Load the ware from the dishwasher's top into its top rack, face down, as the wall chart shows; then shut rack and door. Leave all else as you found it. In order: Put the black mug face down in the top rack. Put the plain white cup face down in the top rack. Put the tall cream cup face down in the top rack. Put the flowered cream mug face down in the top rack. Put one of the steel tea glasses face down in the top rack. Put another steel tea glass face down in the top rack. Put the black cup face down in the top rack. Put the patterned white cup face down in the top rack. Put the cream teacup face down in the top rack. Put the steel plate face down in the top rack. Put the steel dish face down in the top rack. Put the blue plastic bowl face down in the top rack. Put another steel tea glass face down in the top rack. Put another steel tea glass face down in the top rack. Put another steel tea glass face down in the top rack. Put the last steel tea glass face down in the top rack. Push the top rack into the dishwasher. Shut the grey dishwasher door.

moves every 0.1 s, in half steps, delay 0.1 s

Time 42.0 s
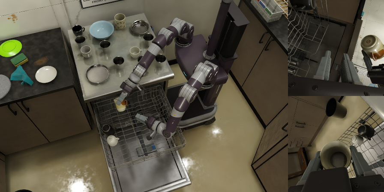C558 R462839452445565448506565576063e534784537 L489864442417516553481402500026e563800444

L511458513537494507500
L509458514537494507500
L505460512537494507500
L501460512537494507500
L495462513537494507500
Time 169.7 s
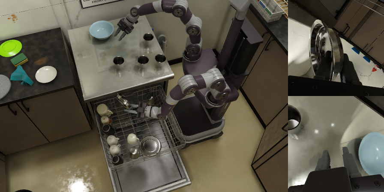C558 R456818568444581484426460555031e553752563 L472847448403509523482540410024e560782445

R482522592540492497500 L515518497465510515500
R487516579540492497500 L514516499466510516500
R492512566539494496500 L515516501467510514500
R497506544530496496500 L520518502466510513500
R501504523522498498500 L519516503465510515500
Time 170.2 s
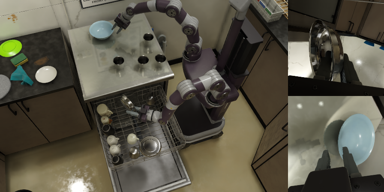C558 R451824591447584508421447532031e546756567 L475852448405506530470506405024e559788441

R501500510513500500500 L520516504465510515500
R501498503 L522516505466510513500
L521518507466510513500
R502498501500500500500 L521518507466510513500
L521518507466510513500
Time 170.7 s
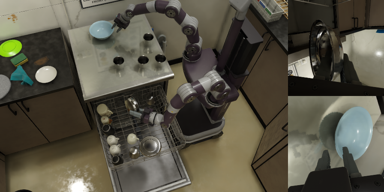C558 R450825594448584516421445526031e545757567 L480857449407506537463470412024e560792438

L523520508466510513500
L523520508466510513500
L522520510466510513500
L522522510466512513500
L520524509466512513500
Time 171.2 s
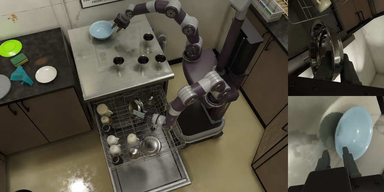C558 R450825594448584516420445526031e545757567 L486863451410509544461439431024e561795437

L520526509466510513500
L520528509464510512500
L520528509464510512500
L519530510466510513500
Re498502499 L518534510466510513500e494516494
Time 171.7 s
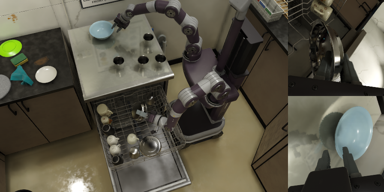C558 R450825594448584516420445526031e545757567 L491871454414514549463416460024e562798436

L517538507464510512500
L515542506464510512500
R503496499 L514546508465510510500
L512552507465510510500
L510552503468510512500
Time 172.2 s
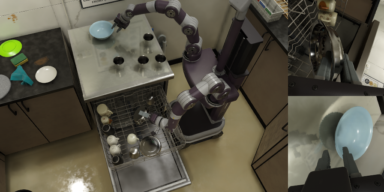C558 R450825594448584516420445526031e545757567 L495882456417522551471405494024e561804435

L506548501475508509500
L504540500484504505500
L502524501
hold
hold
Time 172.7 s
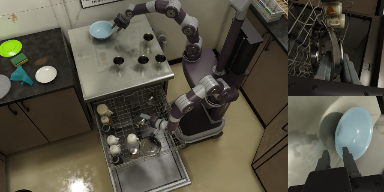C558 R450825594448584516420445526031e545757567 L496894457418527551477404514024e559812435

L503496499
hold
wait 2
R503496499
hold
hold
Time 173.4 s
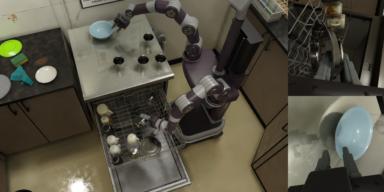C558 R450825594448584516420445526031e545757567 L496894456418527551477404514024e559812435

hold
R492516502 L501514498496502500500
R481534506501500498500 L500530496491502500500
R475544509 L500534496
R476544510 L501530498
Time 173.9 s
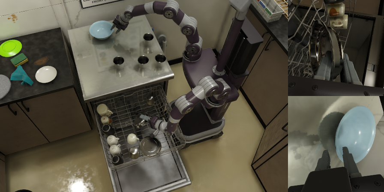C558 R448829594449584516420446526031e542759567 L495898456419529551477404518024e559814434

R481536510 L503524499
R485528508 L503516499500500500510
R486524504502500501500 L503508499500500500503
R489520503502500501468 L505504498
R495508502 L515508492497500496496
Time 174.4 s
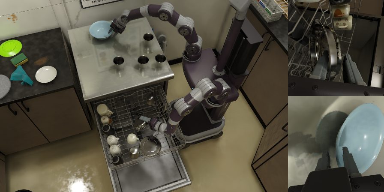C558 R442839596449584517420446526031e535765569 L495903456419529551477404518027e558820434

R502502501 L526514485495500493511
L531520480494500490500
L528520481494500490500
L519512490495500493500
hold
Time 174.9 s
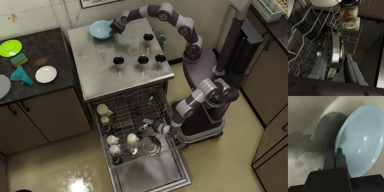C558 R442839597448584517420445525007e534766569 L502908452421537549470407522038e561820431

hold
hold
hold
L511506492497500496508
R502498501497500496500 L524516486494500490516
R502480501 L526520485493500487500
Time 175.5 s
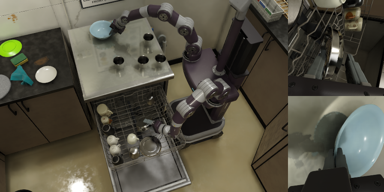C558 R442839597448584517420445525007e535766569 L504909451422540548467409524054e561819430

R503458499498502499500 L524520486493500487506
R504426493497504505500 L523520487492500486500
R507408483494504511500 L521520486491500488500
R511404463491504513500 L517518489492500489500
R517410443489506512500 L516516491494500490500
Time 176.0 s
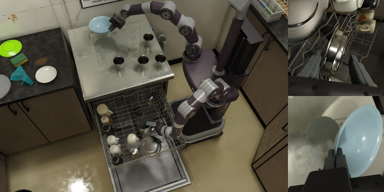C558 R443824594446583515422444529007e538762568 L509915447428552545457415530060e563817428

R524418427487506511500 L514514492494500490500
R530428416488504509500 L513512493495500493503
R530440407486504508500 L515506492497500496500
R531450401485502506500 L520500488
R533460397485502503500 L520496488
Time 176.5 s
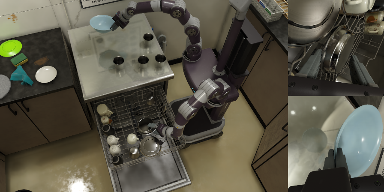C558 R449805573440579509429442540007e551752560 L513918445431558543452419533062e564817427

R535468394485502503500 L522494489
R536476392485500503500 L517478489
R536484392483500502500 L516460491
R537490390482500499500 L516440491
R535496389483498498500 L520426488501500498531
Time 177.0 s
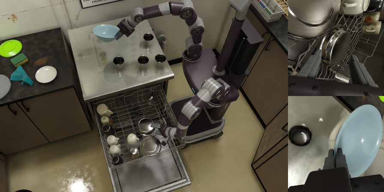C558 R459799545438579499431446549007e562748553 L518912442431559543452419533063e567812424

R536502388483498498500 L518422487510494499500
R535508389483498498500 L517426486521490500500
R535512389482496495500 L512438486528486499500
R535516389481496494500 L510446485532484499500
R534520391481496494500 L510454482535484498500
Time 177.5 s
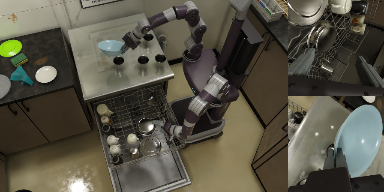C558 R468801516441580487429457556007e566747548 L523894438428553545448416516094e574797422

R534524391481496492500 L508458481536484497500
R536528392480494491500 L506462481536482497500
R536532392478494490500 L505464478536482497500
R535534394478494490500 L503466477536484497500
R534536396479492489500 L502468476533484498500
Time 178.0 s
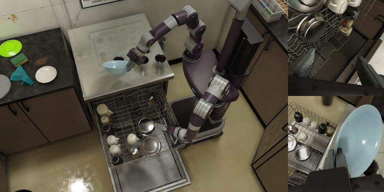C558 R477808488449581471424473559007e565749542 L524884432421540547446418480094e579794417

R533540397477490488500 L503472477534484496500
R532542399477492488500 L502472476535484494500
R533546397476490485500 L502474476535484494500
R534548400473490483500 L501476473535486494500
R533550402471488482500 L499476472535486494500
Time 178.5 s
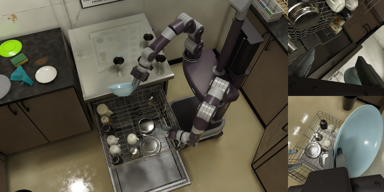C558 R486820460462579452418495557007e559753532 L525877426416528546448432447094e582794412

R530550407472486480500 L498476474533486493500
R527542421472486480500 L497480476534488491500
R522534439472488480500 L497482476534488491500
R516522463477490483500 L495480477534488491500
R510508482483492489500 L495482477534490491500
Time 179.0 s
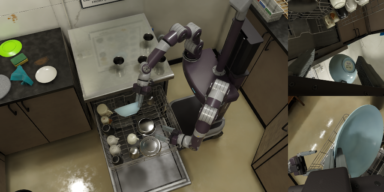C558 R493832439483571431414523545007e551763523 L524872418412520543452458423094e585794408

R505500496489496494500 L495482477535492490500
L494484478535492490500
L490486481535492490500
L489486483535494490500
L488486484536496488500
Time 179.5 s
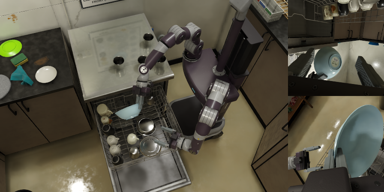C558 R494832437488567427414530541007e549766522 L522868412410514542456490411094e585795406

L488486484534496487500
L487488486534498487500
L485488490534500487500
L486490492534500487500
L485490494536500488500
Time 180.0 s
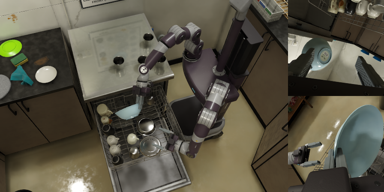C558 R494832437488567427414530541007e549766522 L518865408411510545459526413094e583796404

L484490496536502488500
L483488498534504487500
L482488499534506487500
L481488501533506489500
L480488503536506488500
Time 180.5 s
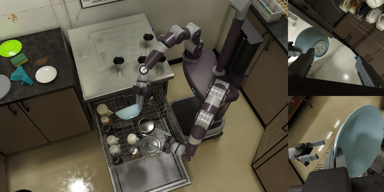C558 R494832437488567427414530541007e549766522 L513863406414504550461558428094e580799403

L481488506534506487500
L480488507533508489500
L479488509533508489500
L478488511535508490500
L477488513536510488500
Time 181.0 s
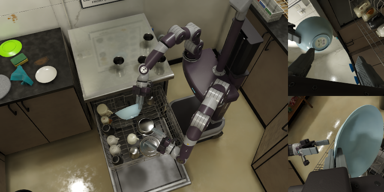C558 R494832437488567427414530541007e549766522 L507860408418496557464581454094e575803403

L478486515533510489500
L477484517533510489500
L477484517533510489500
L476484519535512490500
L473484520535512490500
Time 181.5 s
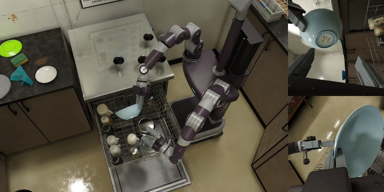C558 R494832437488567427414530541007e549766522 L500857411423485562471595487094e570808404

L471484523534512491500
L472480526534512491500
L471480528533512490500
L468478530533512490500
L470478529532512492500
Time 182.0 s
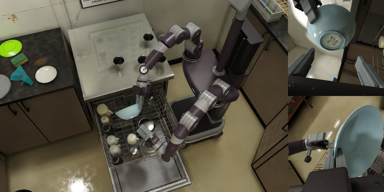C558 R494832437488567427414530541007e549766522 L492852417429471564480596521094e563813408

L474480527523510495500
L481484522518506496500
L491490513510502499500
L497496505
L502498501500500500500
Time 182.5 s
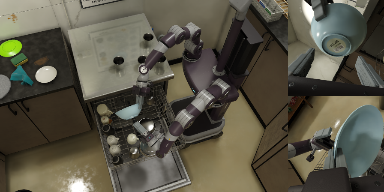C558 R494832437488567427414530541007e549766522 L487849423432463563486591538094e558816413

L502498501
hold
hold
L500496504
R500496504
hold
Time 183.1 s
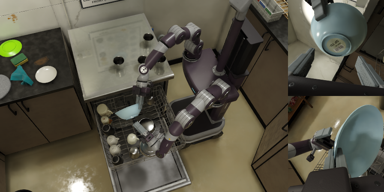C558 R494832437488567427414530541007e549766522 L487849423432463563486591539094e557816413

L503498504
R503498504
hold
L498492508498500499500
L491484520496500495500
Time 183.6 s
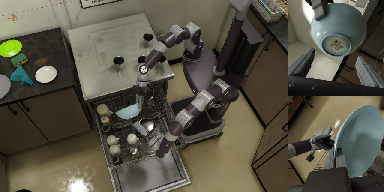C558 R494832438488567427414530541007e549766523 L487849423431463563486591538094e557815413

L485480528494500494500
L482482529
L481488522
L483490518
L488492514
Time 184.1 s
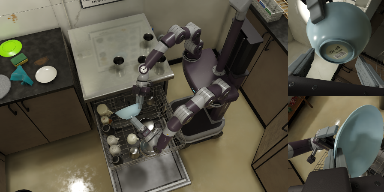C558 R494832438488567427414530541007e549766523 L482845429431467564489593536094e555810416

L495494509
hold
hold
L501498503500500500460
L501498503500500500460
L501496503500500500460
